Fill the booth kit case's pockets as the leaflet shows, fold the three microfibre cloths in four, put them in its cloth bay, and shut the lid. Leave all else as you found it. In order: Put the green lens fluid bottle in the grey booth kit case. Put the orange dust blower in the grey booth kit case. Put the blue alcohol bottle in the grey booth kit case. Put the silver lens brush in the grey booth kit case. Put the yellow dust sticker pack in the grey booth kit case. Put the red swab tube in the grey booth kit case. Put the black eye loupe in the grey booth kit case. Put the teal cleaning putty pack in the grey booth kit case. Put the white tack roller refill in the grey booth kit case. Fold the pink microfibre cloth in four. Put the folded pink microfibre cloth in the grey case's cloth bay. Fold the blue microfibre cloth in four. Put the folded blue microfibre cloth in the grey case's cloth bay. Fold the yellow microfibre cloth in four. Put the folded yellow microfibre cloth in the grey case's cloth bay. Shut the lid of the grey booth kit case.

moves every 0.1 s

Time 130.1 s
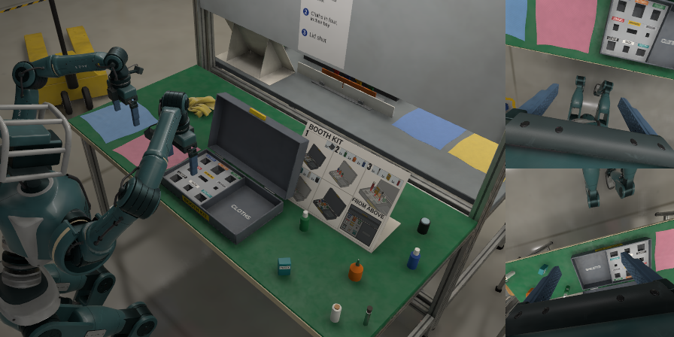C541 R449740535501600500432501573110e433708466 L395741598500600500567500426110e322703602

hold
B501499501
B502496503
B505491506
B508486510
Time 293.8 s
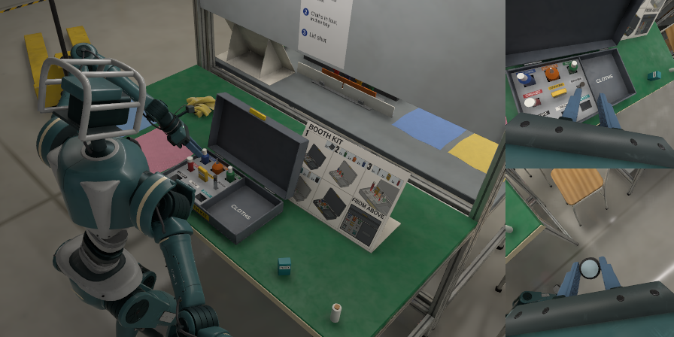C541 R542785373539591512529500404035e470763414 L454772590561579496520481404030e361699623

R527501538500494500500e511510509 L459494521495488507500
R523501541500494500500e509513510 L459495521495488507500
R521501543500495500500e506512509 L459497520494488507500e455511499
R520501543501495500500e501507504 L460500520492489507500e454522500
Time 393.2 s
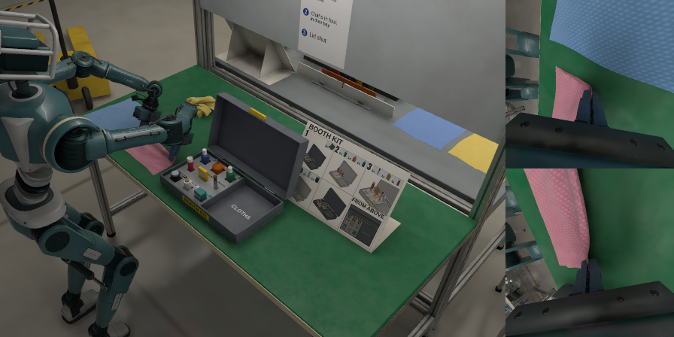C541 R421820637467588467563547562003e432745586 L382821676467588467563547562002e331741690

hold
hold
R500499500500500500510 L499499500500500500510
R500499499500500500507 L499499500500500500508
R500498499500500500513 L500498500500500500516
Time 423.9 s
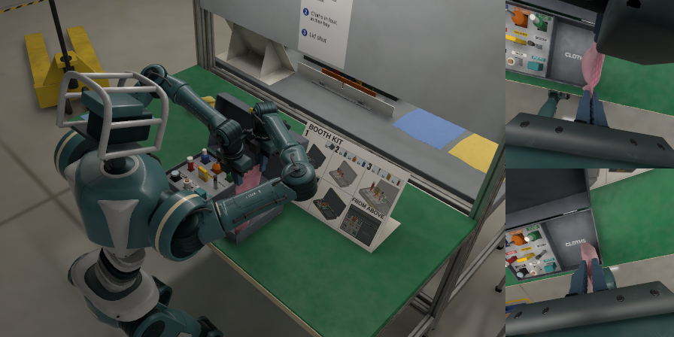C541 R509763558496600496570500429010e532712488 L491764540511599511570500429003e428695581

R497512503 L497512503
R495513505 L495513505
R493514507 L493513507
R492514509 L492514509
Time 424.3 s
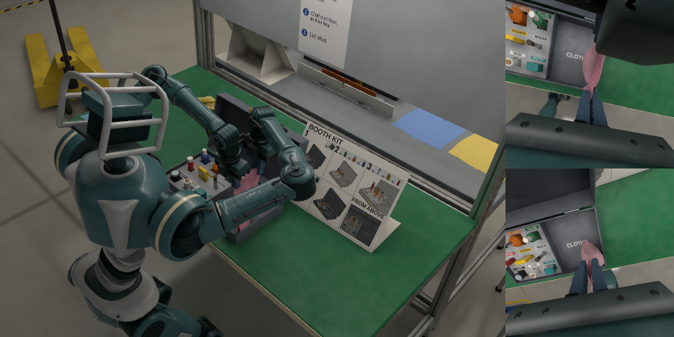C541 R507769560496600496570500429010e532714490 L489769542512599511570500429003e427697584

R491514510 L491514510
R491514510 L491514510
R490514510 L490514510
R490514510 L490514510
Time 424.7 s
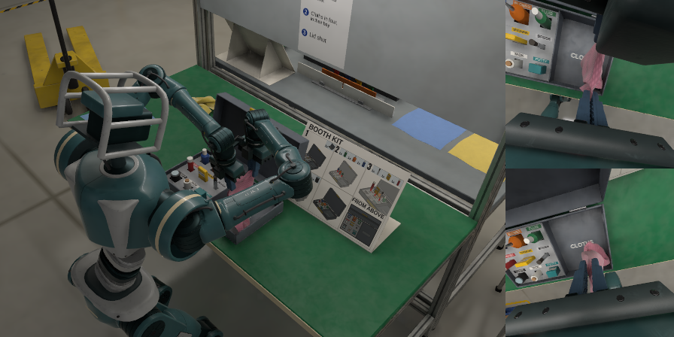C541 R503774564496600496570500429010e530717495 L485775546512599511570500429003e424699588

R490513510 L491513510e493501507
R491513510 L491513510
R491513510e494502512 L491512510
R491513510 L491513510
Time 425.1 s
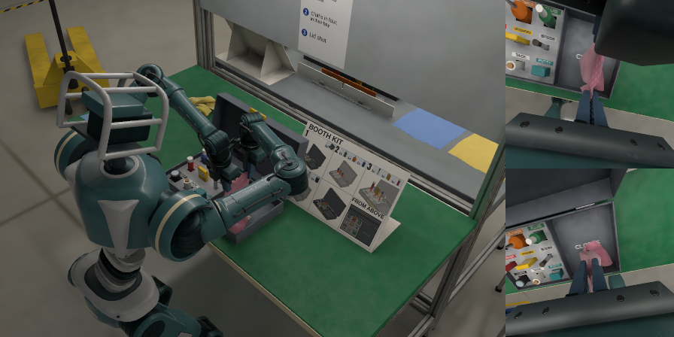C541 R499780568496600496570500429010e528719500 L481780551512599511570500429003e422700591

R491512510 L491513510
R491513509 L491513510
R491512509 L491512510
R491512510 L491512509
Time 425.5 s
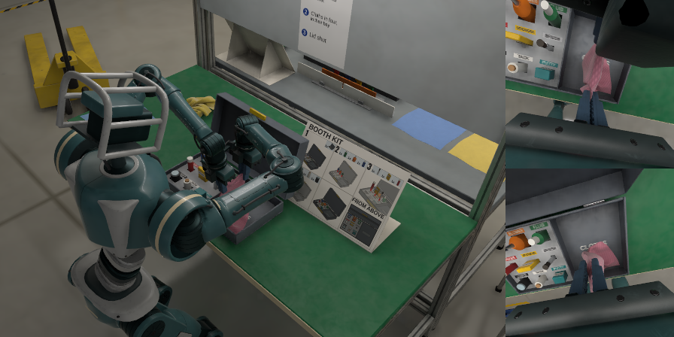C541 R496785572496600496570500429010e526721505 L478785554512599511570500429003e419702594

R491511510 L491511509
R491511509 L491511509
R492511509 L491511509
R492511509 L492511509
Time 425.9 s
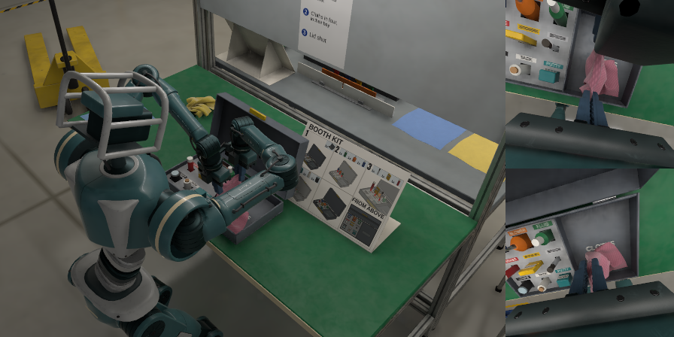C541 R492790576496600496570500429010e523724509 L474791558512599511570500429003e416704597

R492511509 L492511510
R492510508 L492510508
R493509507 L493508507
R495506505 L496506505
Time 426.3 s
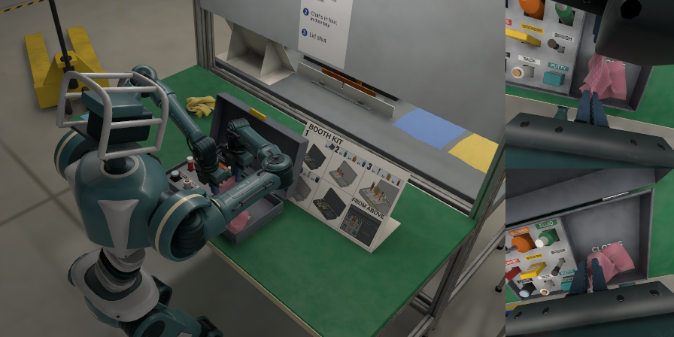C541 R488794579496600496570500429010e520726513 L471794562512599511570500429003e413706600

R498503503 L498504503
R499501502 L499502501
hold
hold
hold
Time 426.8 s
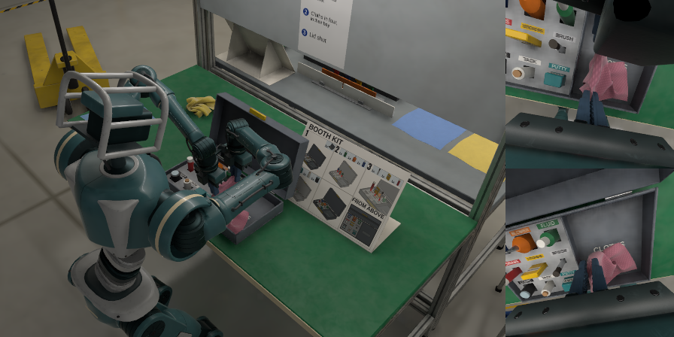C541 R488794580496600496570500429010e519727514 L470795562512599511570500429003e413707600

hold
L500499500
R501497499 L501497500
R502493499 L502493500
R504486499 L504486500
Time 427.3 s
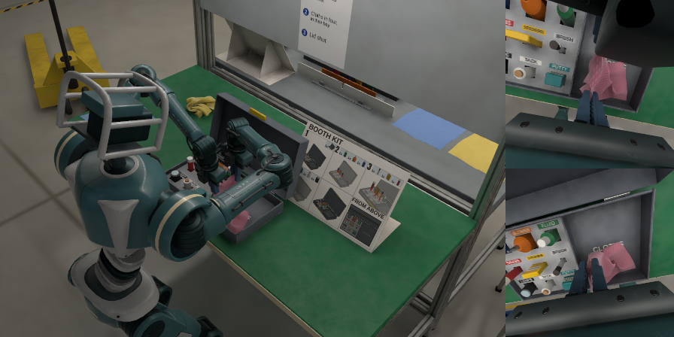C541 R488793580496600497570500429010e519726514 L471793562512599511570500429003e413706600

R506480499501500499500 L505480499
R508475499 L507475498501500499500
R508473499501500499500 L508472498e498484494
R509471498501500499500 L509471497
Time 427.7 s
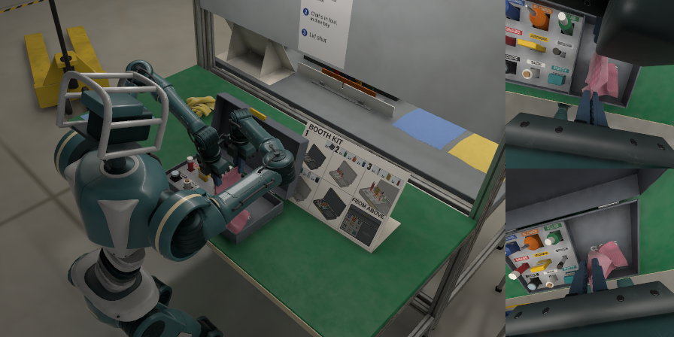C541 R492782579498600498570500429010e521721511 L474782562513598512570500429003e412701599

R509471496 L509471496
R510472493500500499500 L510472493
R511473491 L511472491501500499500
R512473488 L512473489
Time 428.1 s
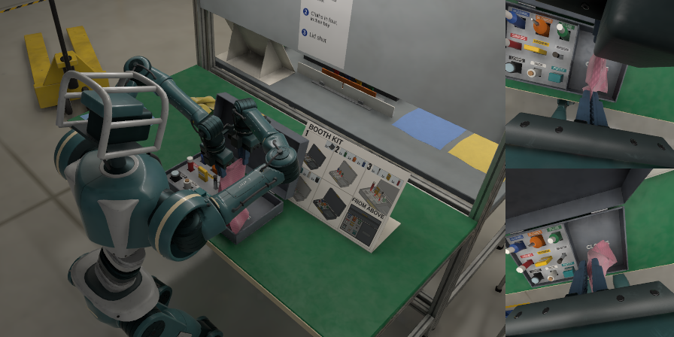C541 R496770576499600499570500429010e523715507 L478771559513598513570500429003e412696596

R513473487 L512474487
R512473487 L512474487
R512474487 L512474487
R513475486 L513475486e508489485
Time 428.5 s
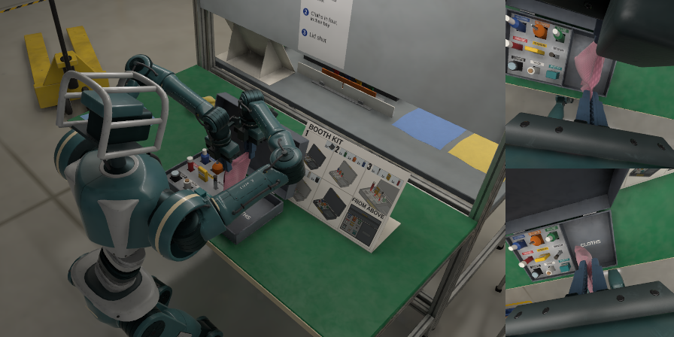C541 R501759571499600499570500429010e525710501 L483760553513598513570500429003e415692591

R514477485 L514477485e510490483
R515481483 L516480483e512493483
R517485482 L517484482e515496482
R518488481 L518488481e516497481
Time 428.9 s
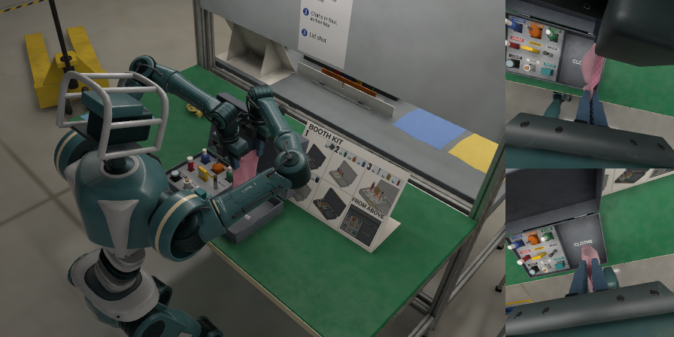C541 R508751564499600499570500429010e528707494 L490752546513598513570500429003e421689583

R519489480 L518490480
R518491480 L518491480
R518493481 L518493481
R517496482 L517496482
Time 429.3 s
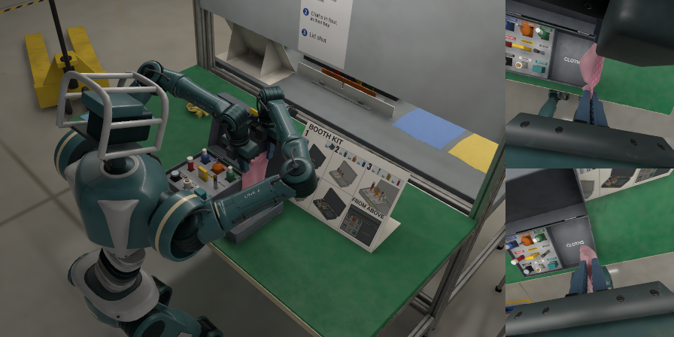C541 R514748556498600499570500429010e532707485 L497749539513598513570500429003e428689575

R516499483 L516499483
R515501484 L515501484
R514503485 L515503485
R514503485 L514503485
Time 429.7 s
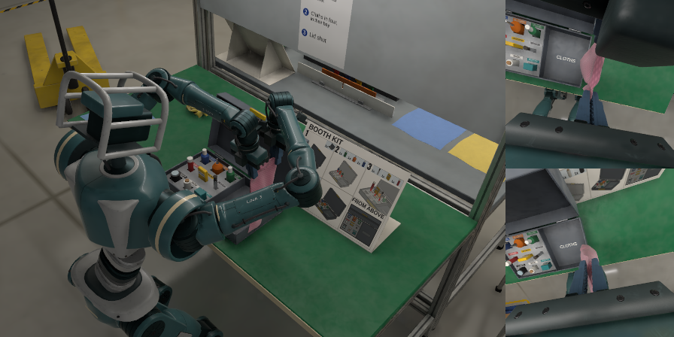C541 R521748549498600498570500429010e534708478 L504749531513598513570500429003e434691568

R514503485500500499500e503500482 L514503485
R513504486 L513504486
R511506488 L511506488
R509510491 L508509491
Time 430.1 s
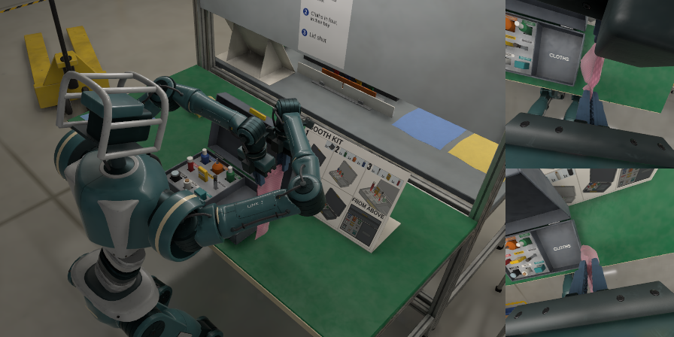C541 R527751543499600499570500429010e535709471 L509751526513598513570500429003e438694561

R506513494 L506513494e508514499
R503515496 L504516497e509519504
R501516498 L502516499e507519507
R500515500 L500515500e504513506
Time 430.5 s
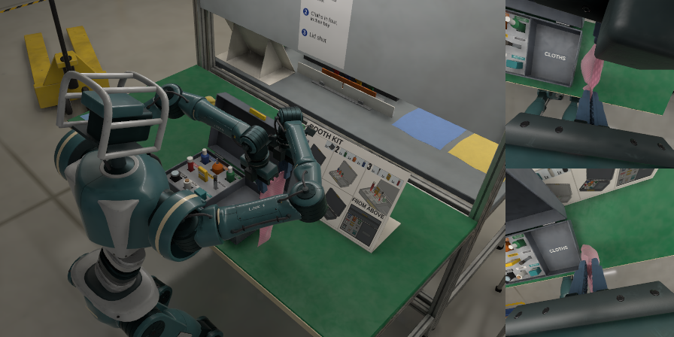C541 R528756542499600499570500429010e536712469 L510757525513598513570500429003e442700562

R498514503 L497514502
R494511506 L494511507
R491507510 L491507510
R488504514 L488504513
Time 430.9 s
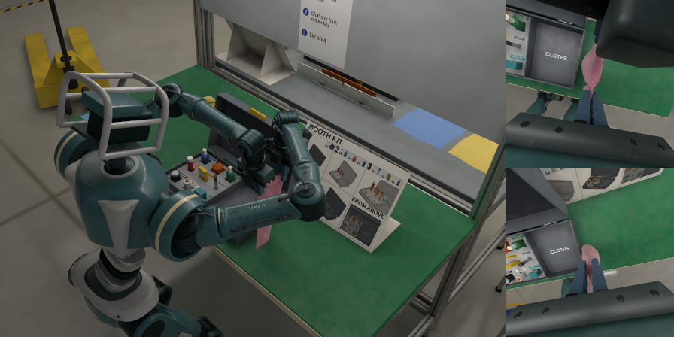C541 R525761545499600499570500429010e537714471 L507761527513598513570500429003e441702566

R486503515 L486503515
R485502516 L485502517
R484501517 L484502517
R484501518 L484501517
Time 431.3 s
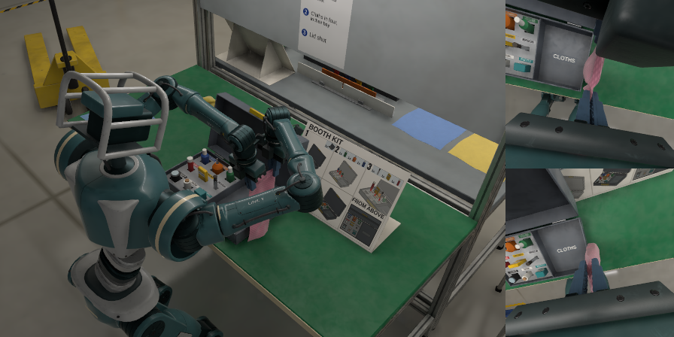C541 R519762552499600498570499429010e535713478 L501762534514598513570500429003e436701574

R484502518 L484501517
R484502517 L484502517
R484502517 L484503517
R484503516 L485503517
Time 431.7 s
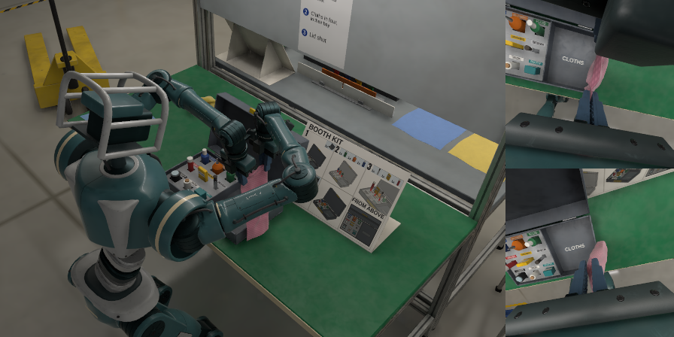C541 R512763559499600499570499429010e533713487 L494763541513598513570500429003e430700582

R485504516 L486503516
R486505516 L486504516
R486505516501500501500 L485505516500500501500
R486504515 L485505515
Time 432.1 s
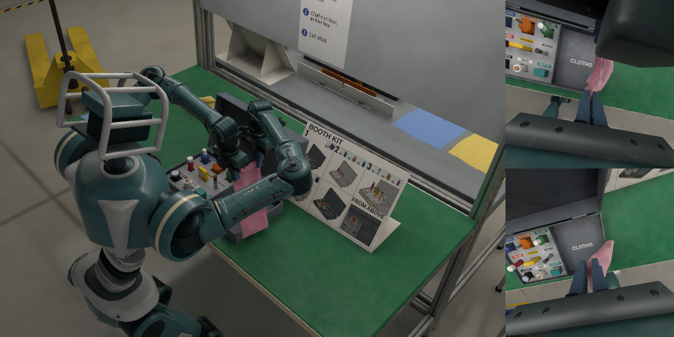C541 R506765565499600499570500429010e530713494 L488765548513598513570500429003e424700588

R486504515 L486505515
R486505515 L486505515
R486506515 L487506515
R487507514 L487507514
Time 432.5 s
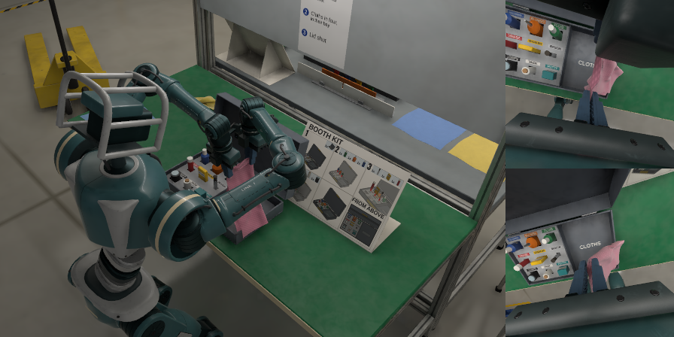C541 R500767572499600499570500429010e527714501 L483767554513598513570500429003e418701594

R488508513 L488508513e487500510
R489509512 L489509512
R488509512 L489509512
R489510512 L489510512
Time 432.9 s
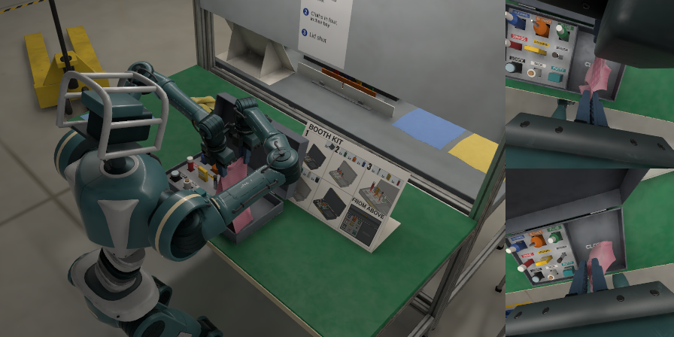C541 R495770577499600499570500429010e523716507 L478771559513598513570500429003e413702598

R489510512 L489509512
R490509511 L490508510
R491507509 L491507509
R494505506 L493506506
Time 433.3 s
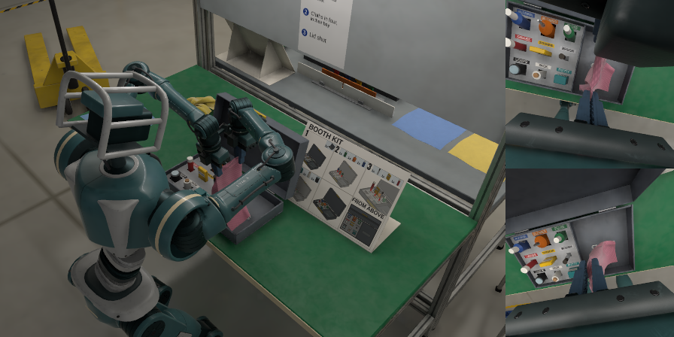C541 R491774581499600499570500429010e520718511 L474774563513598513570500429003e409704602

R496503504 L496503504
L499501502
hold
hold
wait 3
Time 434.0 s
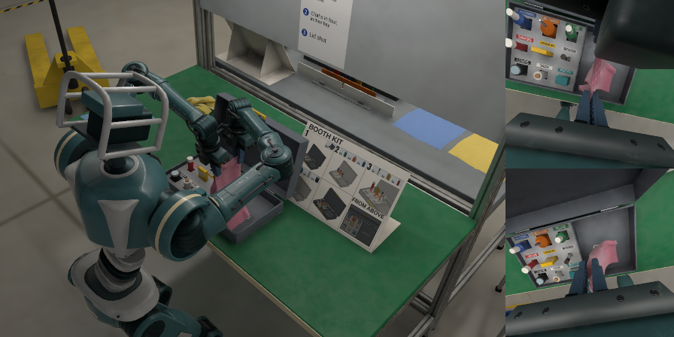C541 R491774582499600499570501429010e519718512 L473775564513598513570500429003e408705602

R500498500499500500500 L499498500
R499495500 L498495500
R497490500 L497490500499500500500
R495486499499500501500 L496486499499500501500
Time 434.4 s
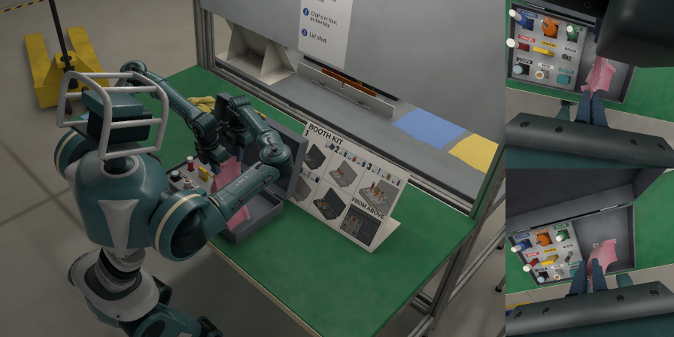C541 R490771582499600498570500429010e519717513 L472772564513598512570500429003e406704603

R494482499 L494482499499500502500
R494480499499500501500 L494479499499500502500
R494479500499500501500 L494479500498500501500
R495479500499500501500 L495479500
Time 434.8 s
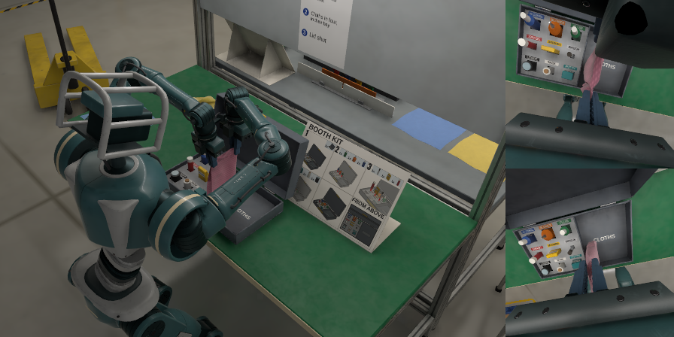C541 R488763581497600497570500429010e517713513 L470764564511599510570500429003e404701603

R495479501499500501500 L495480501499500501500
R496480501 L496480501e493489497
R497481502e493488502 L497480502
R498481502 L498480502
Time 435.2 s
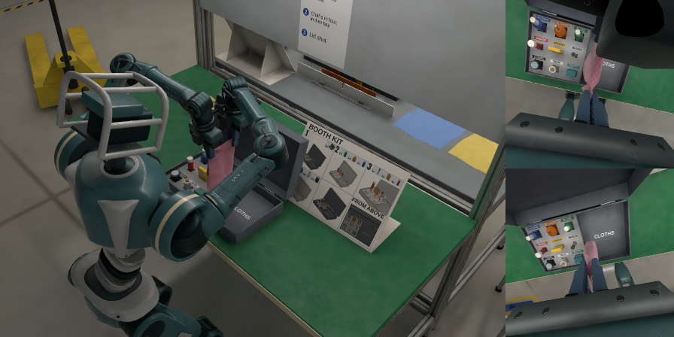C541 R486755582496600496570500429010e515709514 L468755565510599510570500429003e400697602

R499481503 L498481502
R498481503 L498482502
R498483502 L499483502
R498485501 L499485502
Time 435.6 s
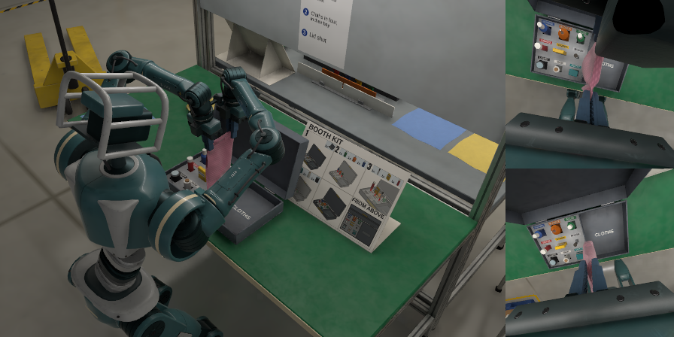C541 R485747583496600496570500429010e512705515 L467748565510599510570500429003e398694601

R499489501 L499489501
R500493501 L499494501
L500497501
hold
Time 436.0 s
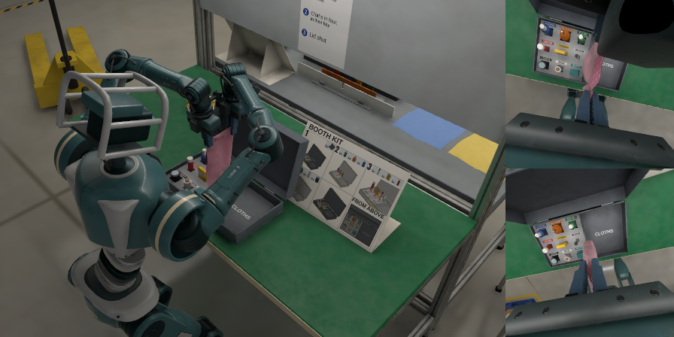C541 R485745583496600496570500429010e511704515 L467745566510599510570500429003e398693601

hold
hold
hold
hold
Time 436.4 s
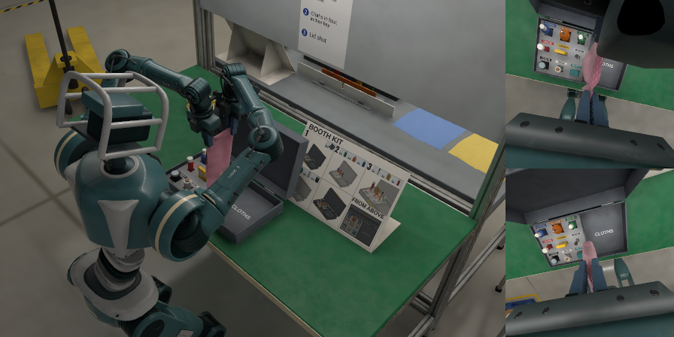C541 R485745583496600496570500429010e511704515 L467745566510599510570500429003e398693601

B500499500
B500495500
R500500500 B499491499
B499486499
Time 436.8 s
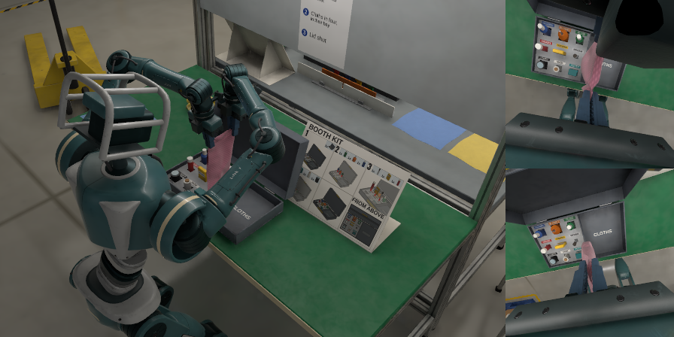C541 R487745581496600496570500429010e512704514 L469745564510599510570500429003e399693599

B499482498
B499478498
B498474498
L500500499 B498470498
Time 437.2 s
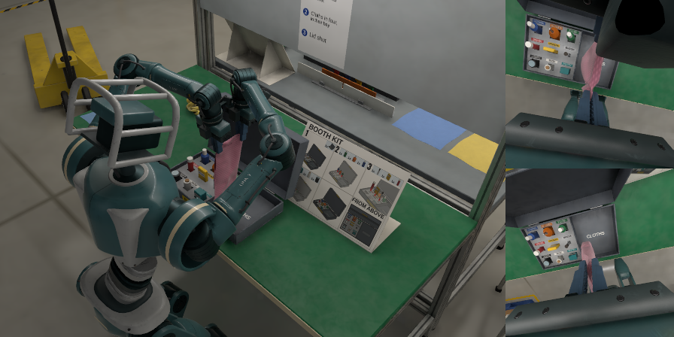C541 R494745574496600496570500428010e518704507 L476745557510599510570500428003e406693593

B498467498
B498465497
B498464497
B497463497
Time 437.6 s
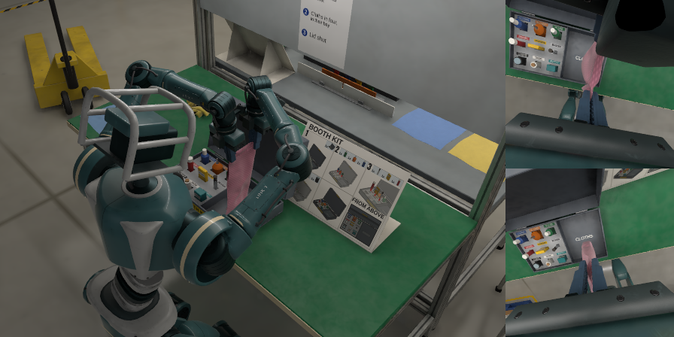C541 R506745563496600496569500428010e529704496 L487745546510599510569500428003e417693583

B497461497
B497461497
B498461497
B498462497
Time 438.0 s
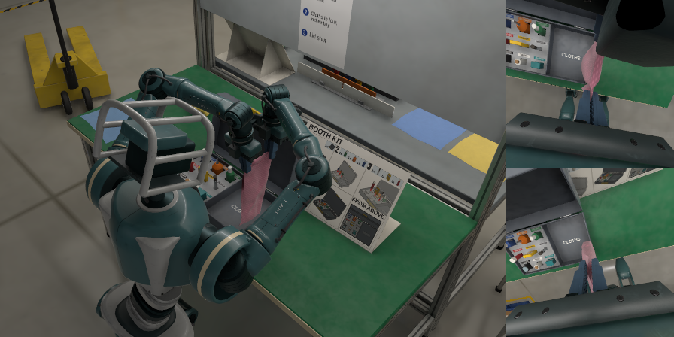C541 R518745551496600496568500427010e540704484 L500745533510599510569500427003e429693572

B498463497
B498465498
B498468498
B498471498
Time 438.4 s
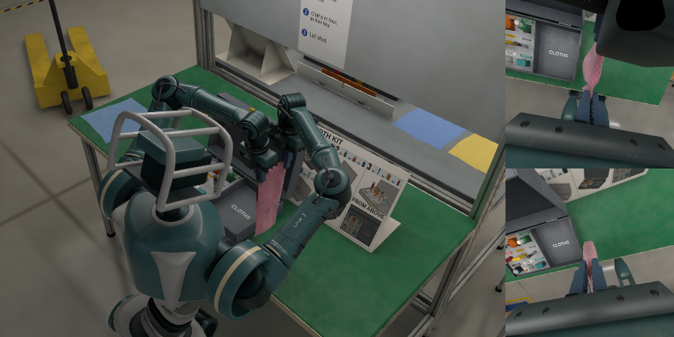C541 R529745540496600496568500427010e551704472 L510745523510599510568500427003e441693561

B498474498
B498477498
B499481498
B499486499
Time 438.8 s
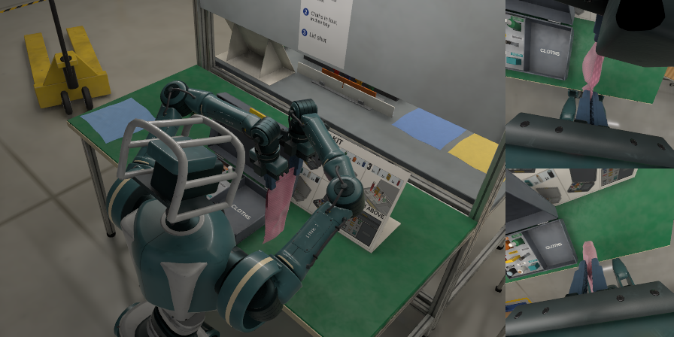C541 R535745533496600497568500426010e558704465 L517745516510599510568500426003e448693554

B500491499
B500495500
hold
hold
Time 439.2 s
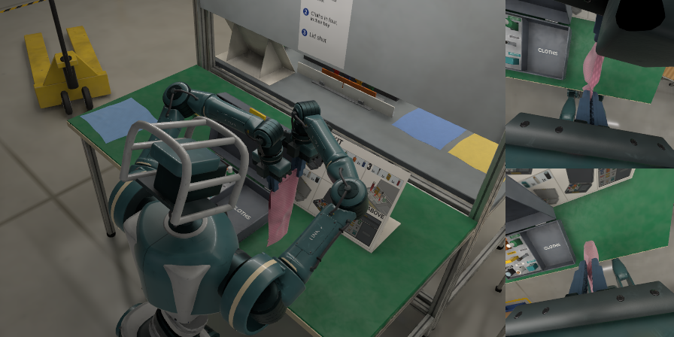C541 R537745531496600496568500426010e560704463 L518745515510599510568500426003e450693552

hold
hold
hold
hold
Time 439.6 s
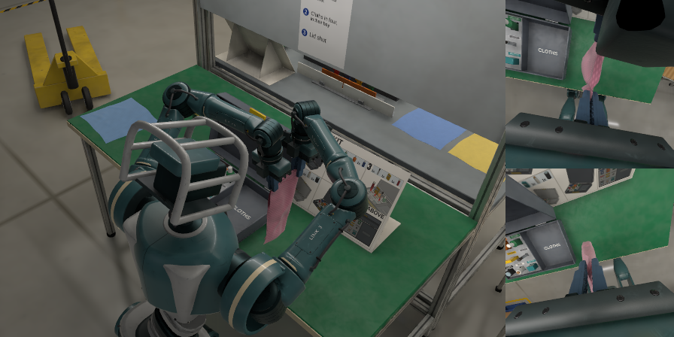C541 R536745531496600496568500426010e560704463 L518745515510599510568500426003e450693552

hold
hold
hold
hold
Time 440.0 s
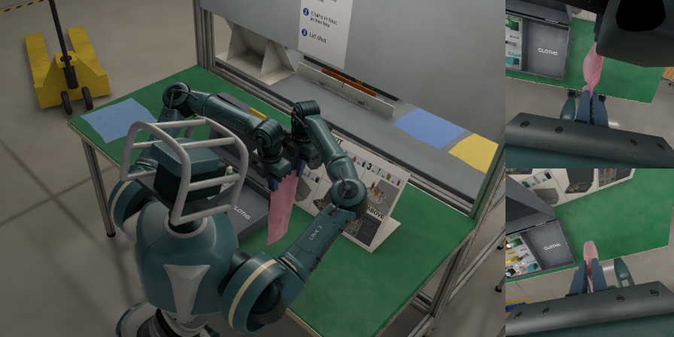C541 R536745531496600496568500426010e560704463 L518745515510599510568500426003e450693552

hold
hold
hold
hold
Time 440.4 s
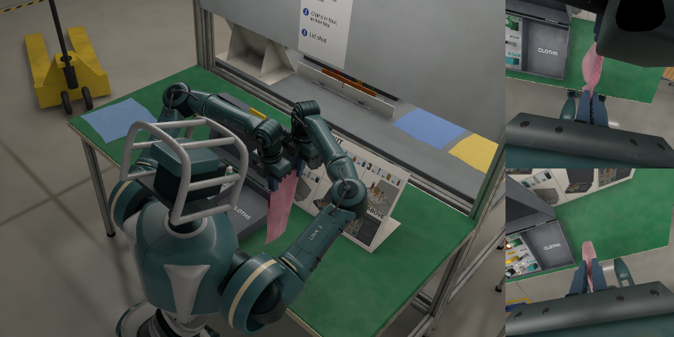C541 R536745531496600496568500426010e560704463 L518745515510599510568500426003e450693552

hold
R499502501 L499502501
R496504502 L497504502
R493507504 L493507504
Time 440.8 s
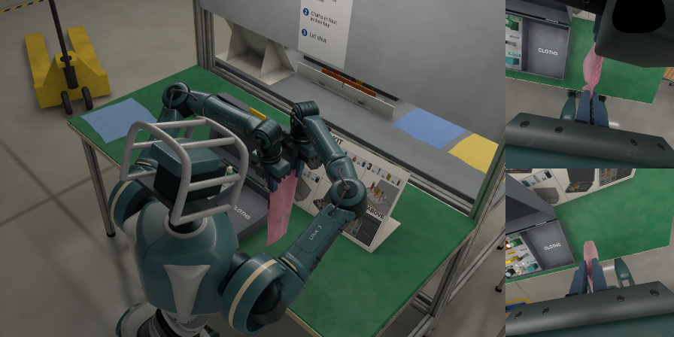C541 R535746532496600496568500426010e559704463 L517746515510599510568500426003e449694552

R490510506 L490510506
R488513508500499500500 L488514507500499500500
R486515509 L487516508
R486516509 L487516508
